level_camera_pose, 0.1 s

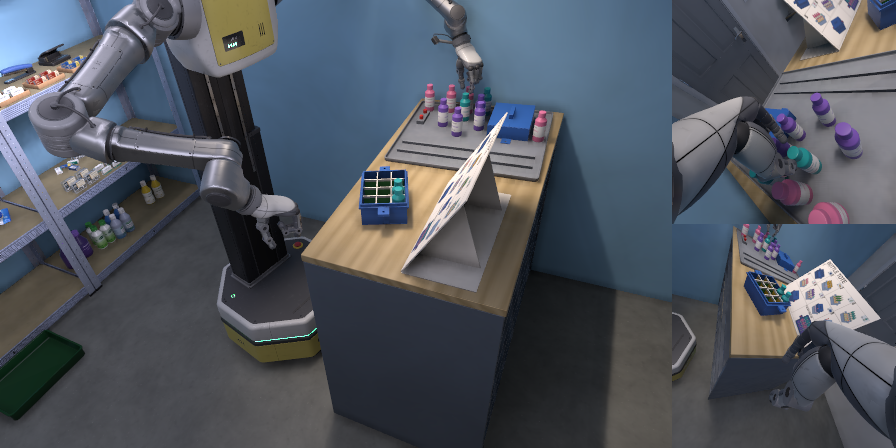R -199 719 867, 0 100 0, 88 0 48, 31, tips 13 18 134, 16 83 135, 7 47 80, -11 44 71. L 397 749 1668, 0 100 0, -42 0 91, 17, tips 15 -27 135, 16 -74 135, 7 -47 80, -11 -44 71. Base. Camera 1700, -7 62 78, 99 11 0
R450680467500600500588500548031t500500500i500500500m500500500r500500500 L599687667500600500458500591017t500500500i500500500m500500500r500500500 B500500500

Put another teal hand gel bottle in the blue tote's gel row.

L599689667500600500458500591017r500500499
